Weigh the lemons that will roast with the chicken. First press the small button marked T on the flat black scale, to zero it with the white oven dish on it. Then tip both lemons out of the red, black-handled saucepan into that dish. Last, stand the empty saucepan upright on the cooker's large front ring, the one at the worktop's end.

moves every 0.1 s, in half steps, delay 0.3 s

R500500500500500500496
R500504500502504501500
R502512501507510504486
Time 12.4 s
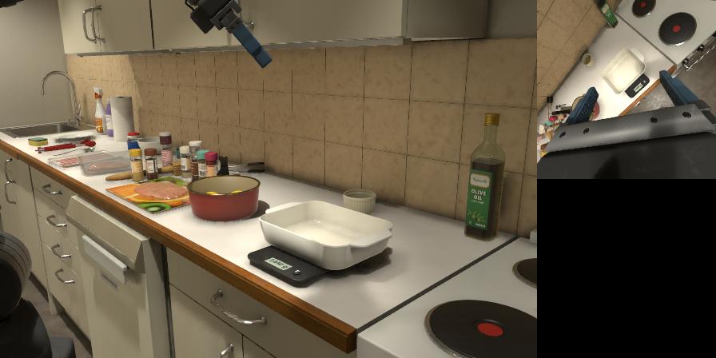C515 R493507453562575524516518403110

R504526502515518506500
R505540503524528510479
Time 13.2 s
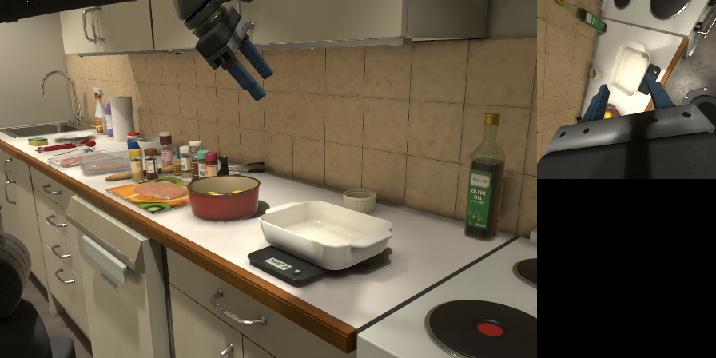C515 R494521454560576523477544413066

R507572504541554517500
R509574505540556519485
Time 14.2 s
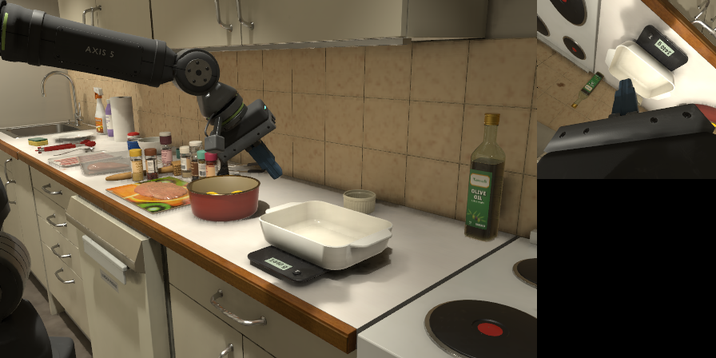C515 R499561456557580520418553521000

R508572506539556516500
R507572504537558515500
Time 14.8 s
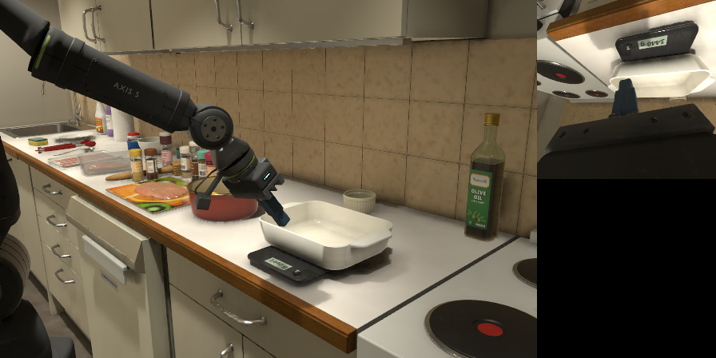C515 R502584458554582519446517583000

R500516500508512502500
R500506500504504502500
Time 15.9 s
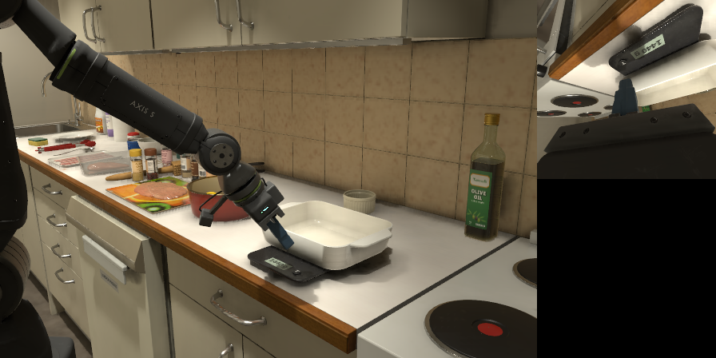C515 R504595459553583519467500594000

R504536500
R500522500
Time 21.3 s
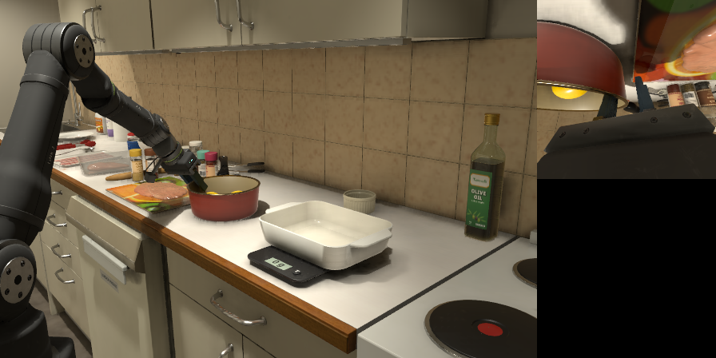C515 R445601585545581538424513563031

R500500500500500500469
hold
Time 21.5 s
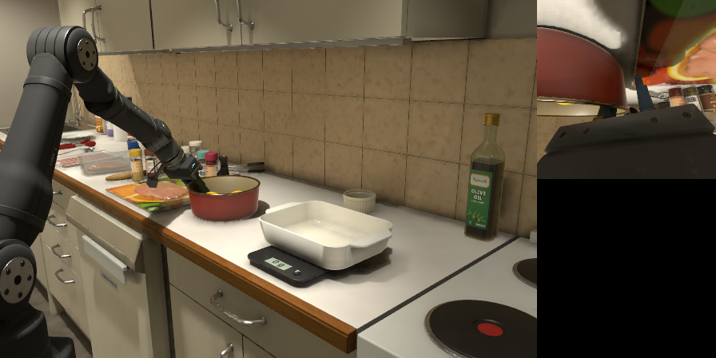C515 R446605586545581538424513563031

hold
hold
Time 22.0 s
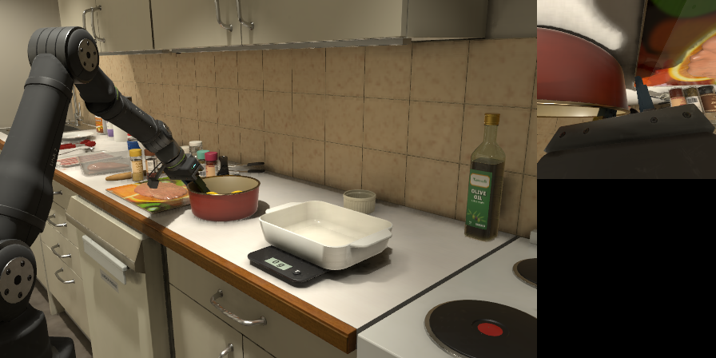C515 R446605586545581538424513563030

hold
hold
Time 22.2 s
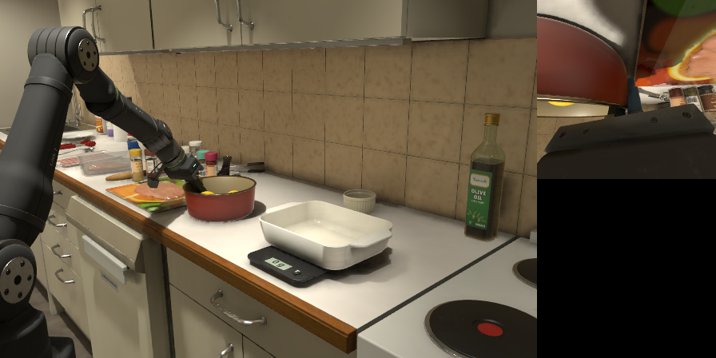C515 R446605586544581538424512563006

R500492500
R500482500
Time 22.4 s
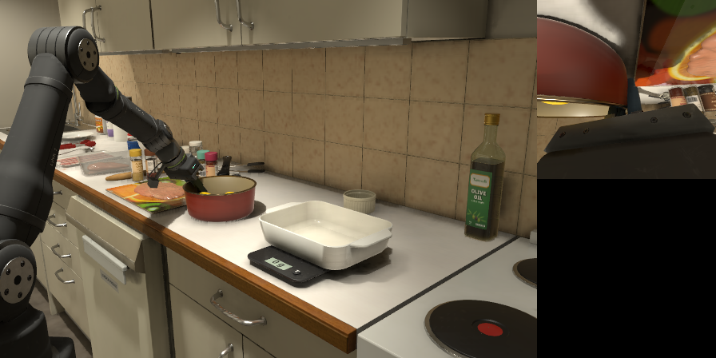C515 R446605586544581538424511564006

R501460498
R502440496
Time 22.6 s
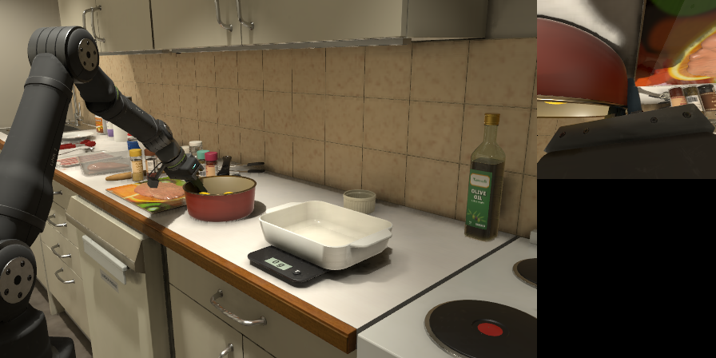C515 R446605586544581538424511564006

R507424490
R513410484
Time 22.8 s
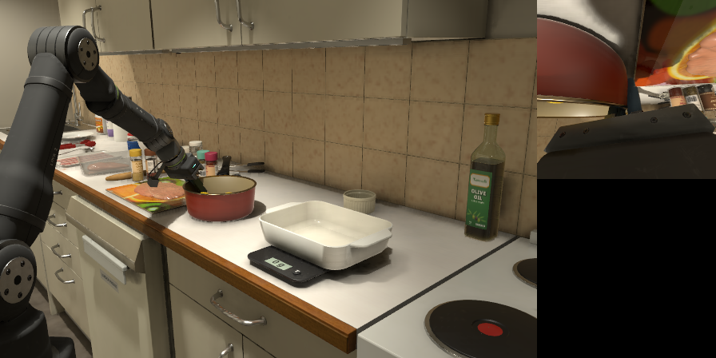C515 R446604586543582538424510564006

R516408479
R517420477
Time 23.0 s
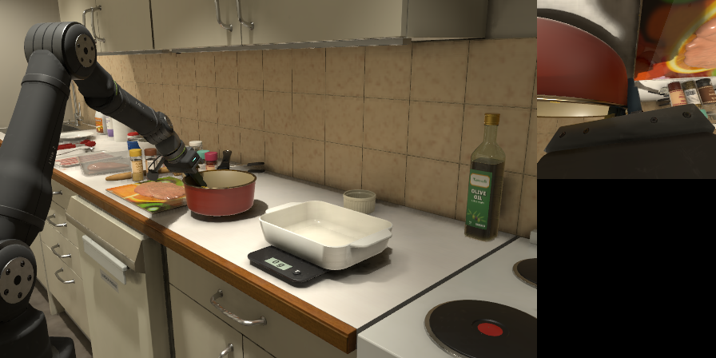C515 R447598586543582538424510564006

R515442481
R509460487
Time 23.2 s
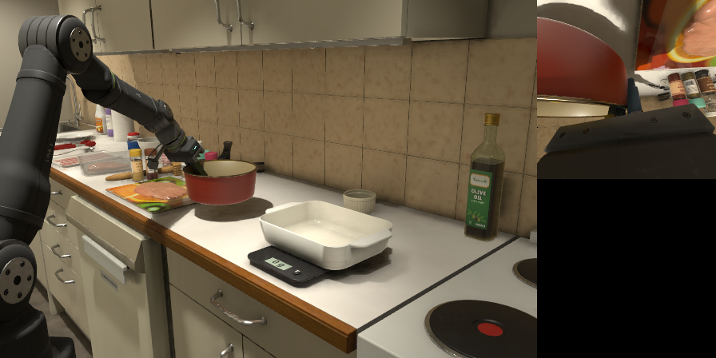C515 R448592585543582538424510564006

R503480495
R502490496
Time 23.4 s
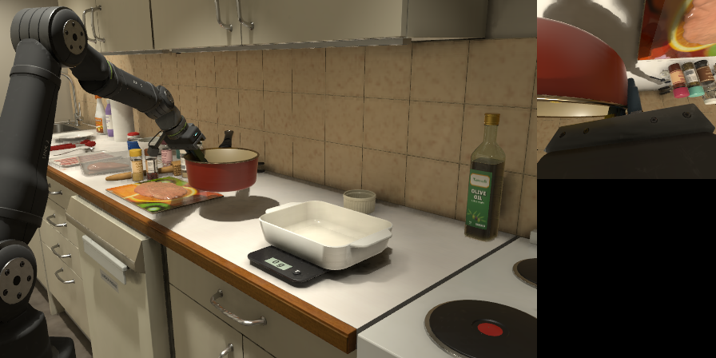C515 R450581582543582538423510564006

hold
hold
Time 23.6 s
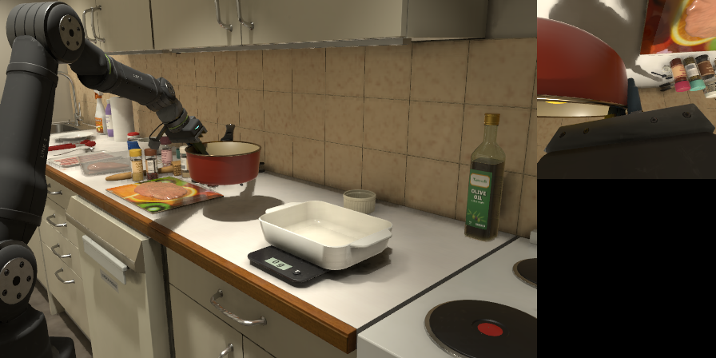C515 R451577580543582538423510564006

R506490492499500497500
R515484481504500500500
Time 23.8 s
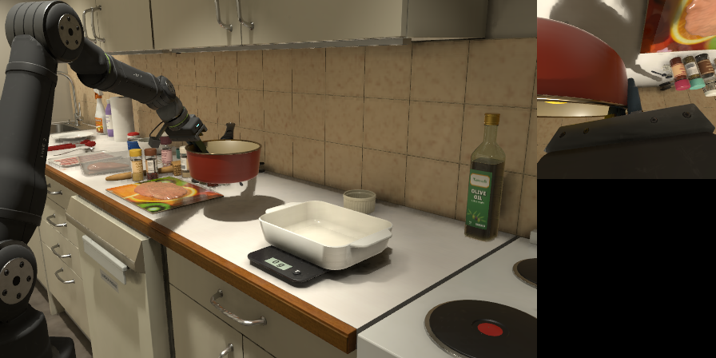C515 R451576580543582539423510564006

R528474465511502506500
R541468449514502512500
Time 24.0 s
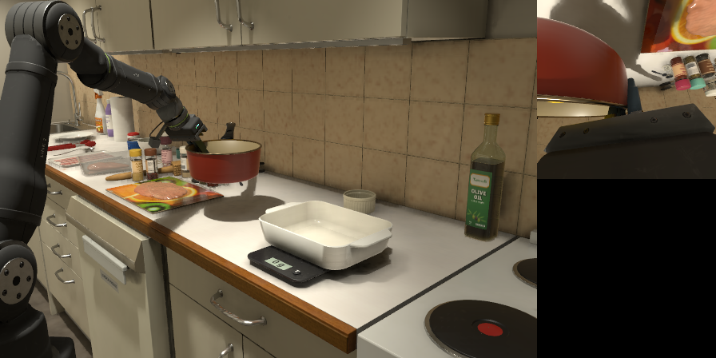C515 R451576580543582538424510564006

R553456435518502517500
R556452428522502518500
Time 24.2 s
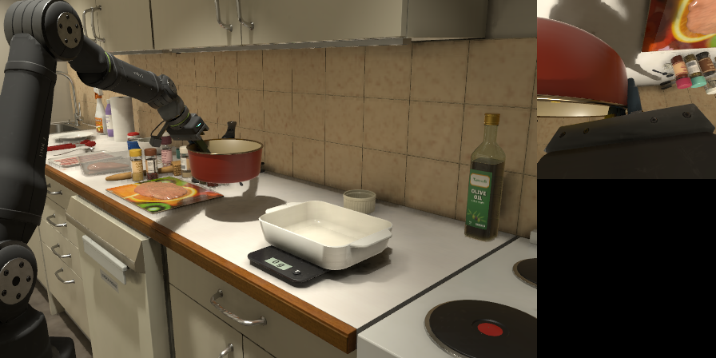C515 R452575578542581540423508564006

R560448426524504519500
R563448425523504521500
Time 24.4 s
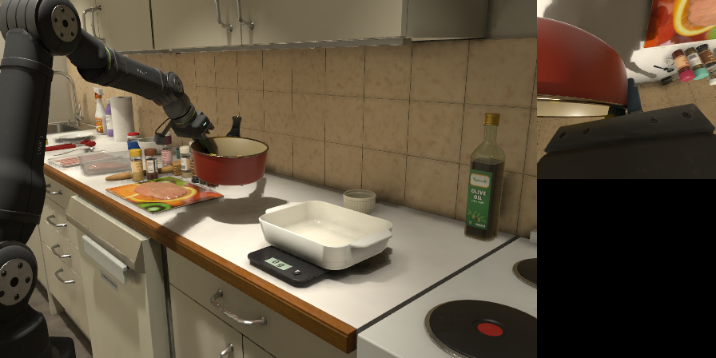C515 R457572573537581545423499564006

R561448424521504520500
R562448422524502519500
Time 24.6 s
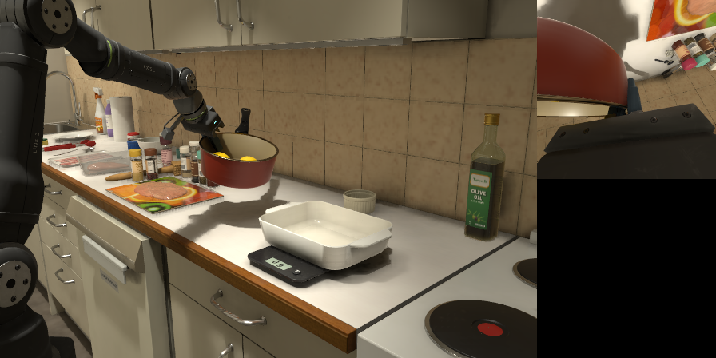C515 R462567566530579553424487564006

R561450424524502519500
R562452426523504521500
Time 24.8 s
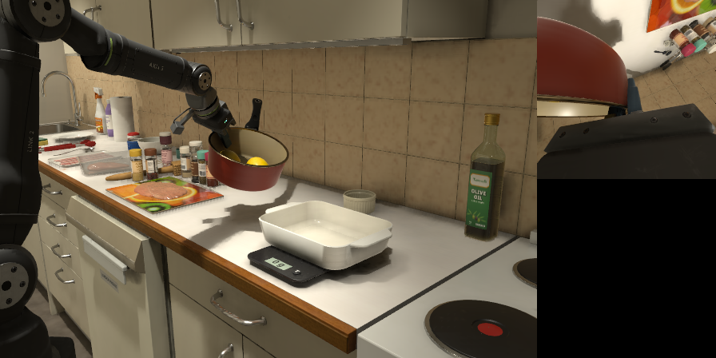C515 R469562558523577560427473563006

R559452427523504521500
R556458433524502519500
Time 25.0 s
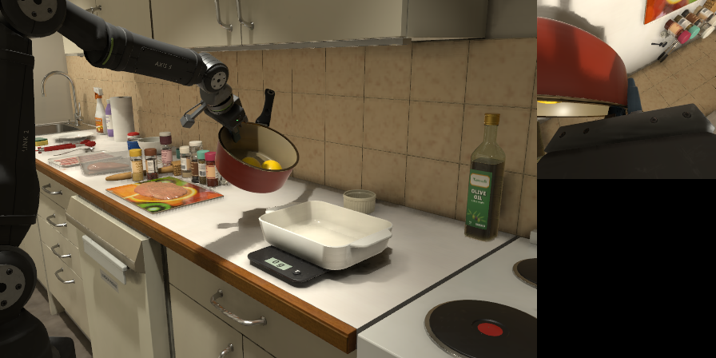C515 R476557550517572567430460560006

R554468438524502519500
R549478447525504520500
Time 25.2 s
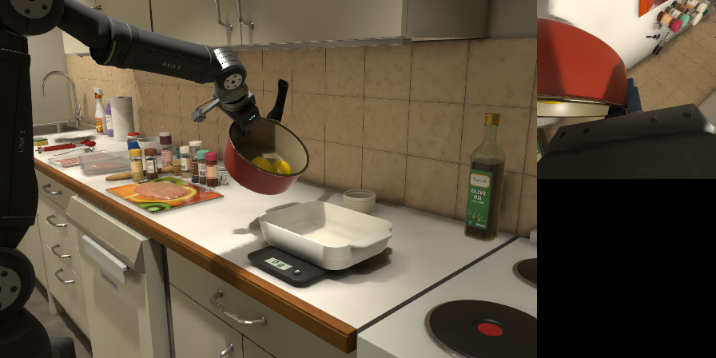C515 R482552542511567574436448556006

R547484450527504521500
R542492455525502520500
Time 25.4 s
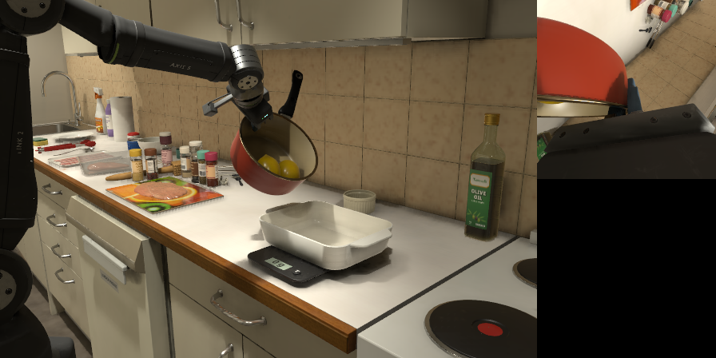C515 R489547535506560580441437551006

R541498456525502520500
R540500455525502520500
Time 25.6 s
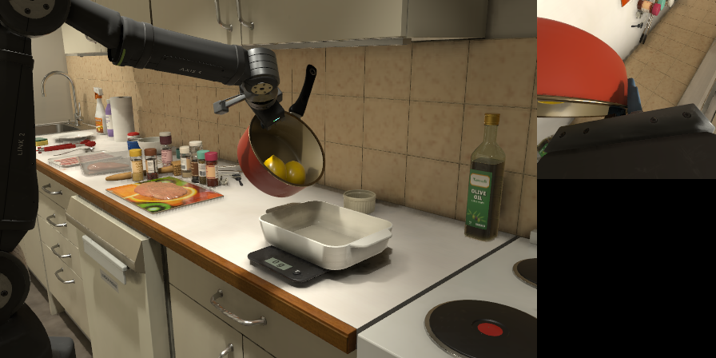C515 R494545529502552586448427545006

R541504454526502523500
R540508455524502522500
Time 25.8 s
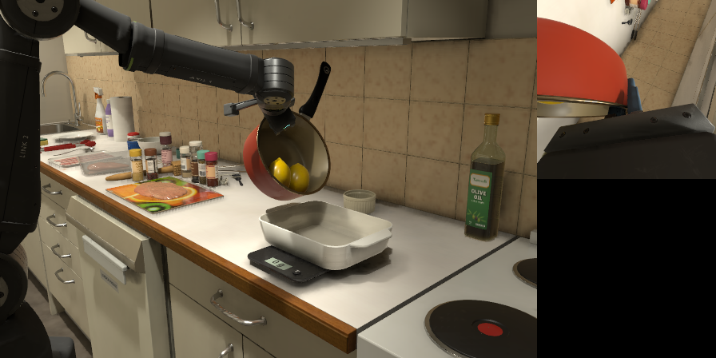C515 R498544525499545589453421539006

R539512457524500519500
R536510458525500518500
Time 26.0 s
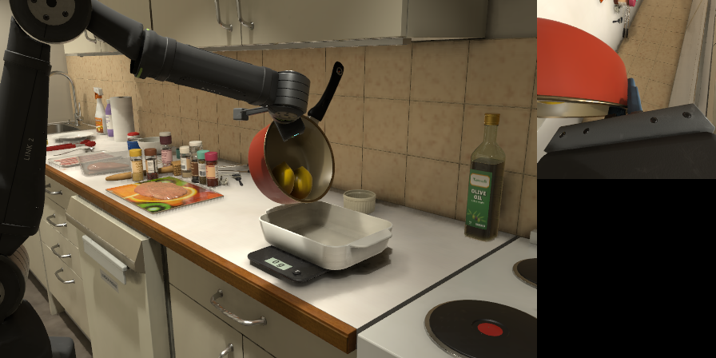C515 R503545519495533594463412529006

R536508458525500518500
R532506461522500518500
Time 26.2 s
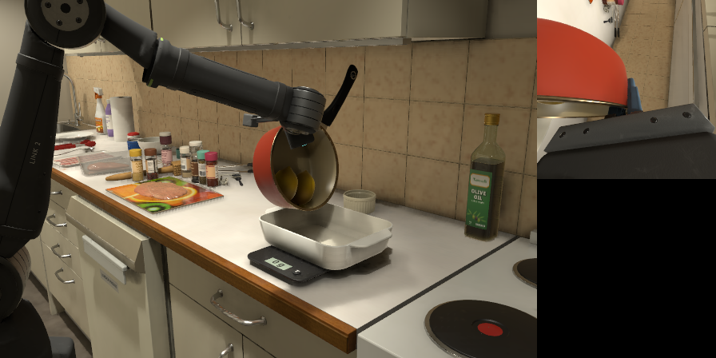C515 R508546514493523597471406520006

R530502466520500518500
R527500467521500516500
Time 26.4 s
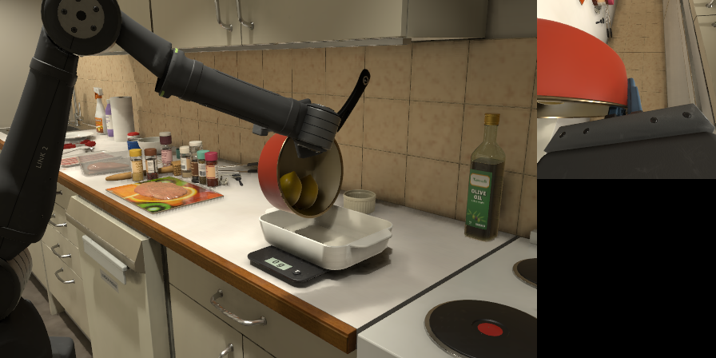C515 R512547510492513599478403511006

R524498472520500513500
R522498476517500511500
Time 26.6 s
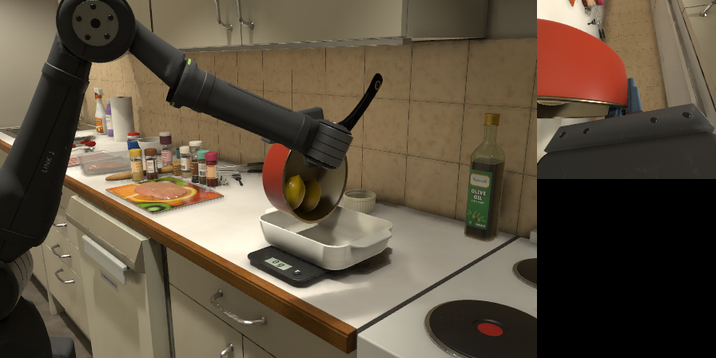C515 R515548505491505599485401504006

R513496484511500508500
R508498489508500506500
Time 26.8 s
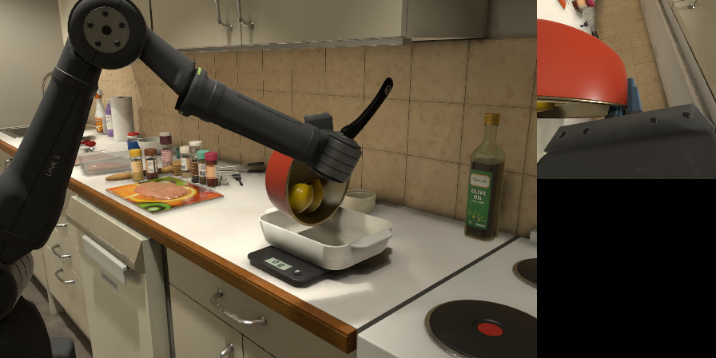C515 R518548503491499600490400498006

R505498496505500503500
R501498498504500500500
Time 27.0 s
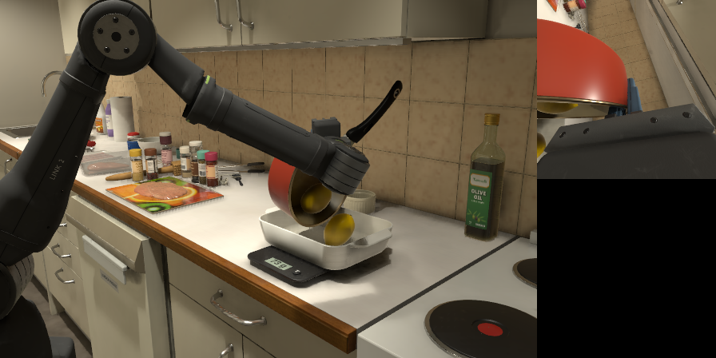C515 R520548500491492599496400491006

hold
R500498500
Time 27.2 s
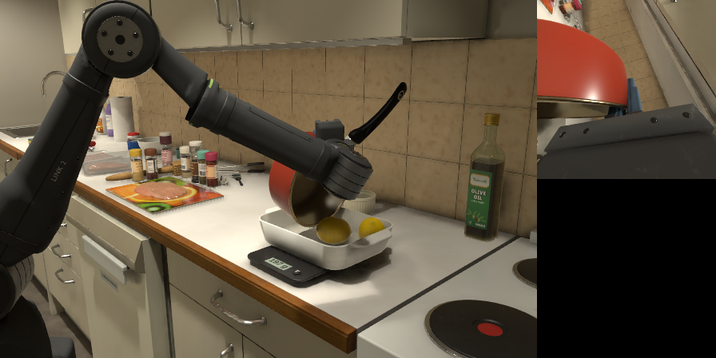C515 R522548498492488599499401488006

R499496502
R495490504499502497500
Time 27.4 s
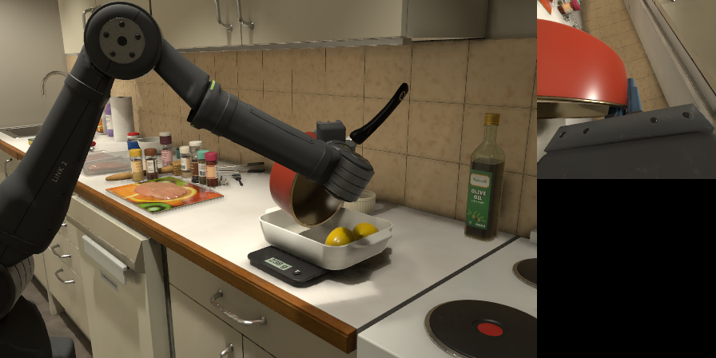C515 R522548498492487599499401487006

R491482509497502494500
R488470514490504488500
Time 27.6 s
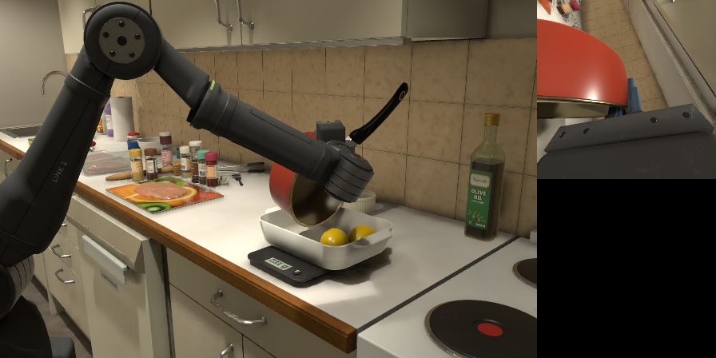C515 R522548498492487599499401487006

R489464517483506484500
R490458510479506480500
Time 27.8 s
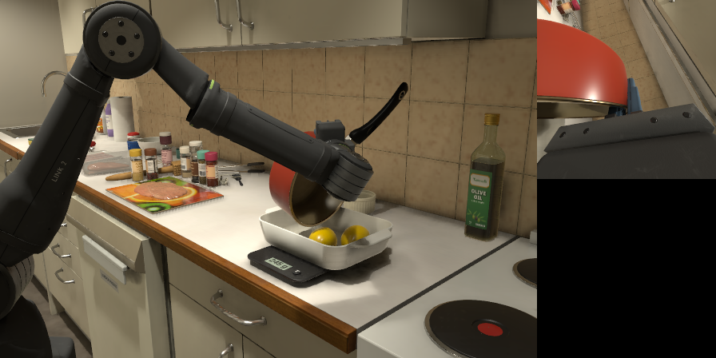C515 R522548498492487599499401487006

R500464500476508478500
R508470489474510477500
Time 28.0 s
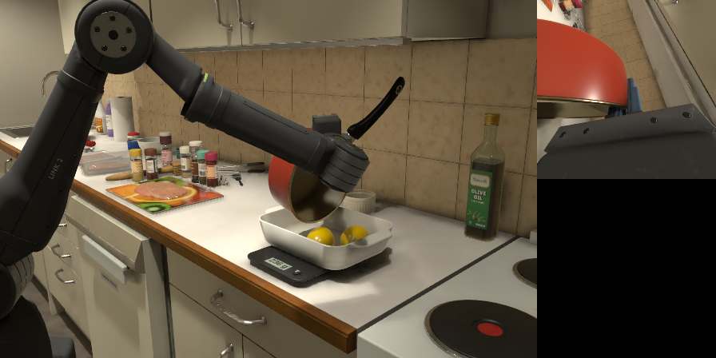C515 R521545499493492599495400492006

R518480478474510477500
R527492471473508479500
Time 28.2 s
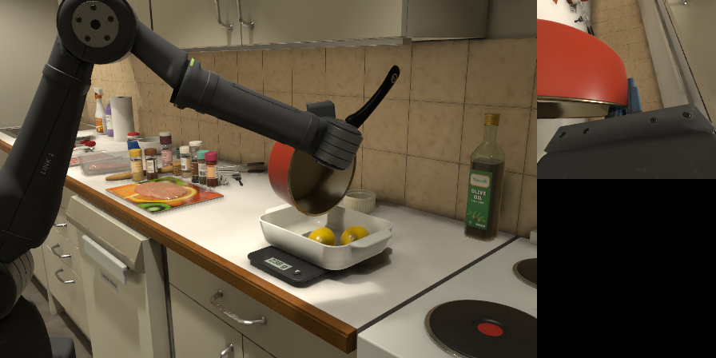C515 R519541501495501600488401500006

R530500466472508480500
R534510462470510480500
